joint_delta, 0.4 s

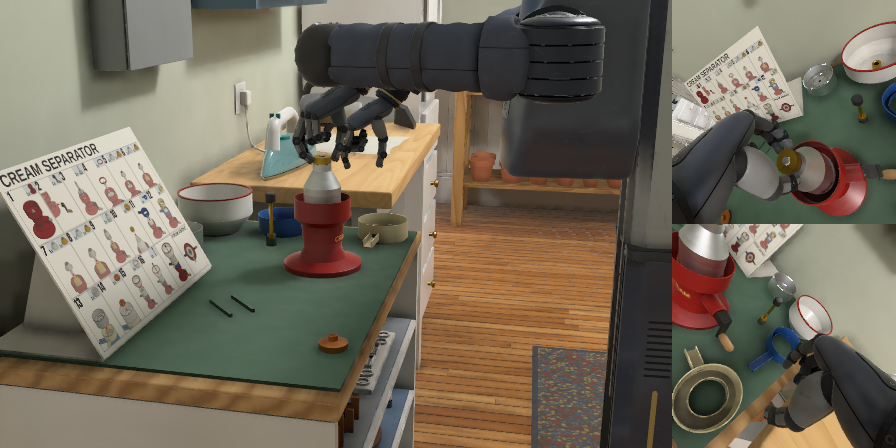R joints 49 100 -69 119 88 -33 -3, 426 -412 159, 0 0 -100, 92 39 0, 36, tips 15 12 124, 15 82 125, 7 44 75, -10 40 65, -22 39 59. L joints 89 -14 -92 86 56 -106 116, 464 -165 221, 0 -1 -100, -94 -34 0, 32, tips 15 -23 124, 24 -70 125, 7 -70 125, -10 -41 66, -22 -39 60. Torso joints 710. Base. Camera 156 1319 517, 18 -95 -27, -98 -19 0

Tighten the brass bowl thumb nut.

R500500499500500501500499t500500500m500500499r500500500l500500500 L504517495525494534448481t501484496i499508499m499509497r500500498l500500498 B500500500
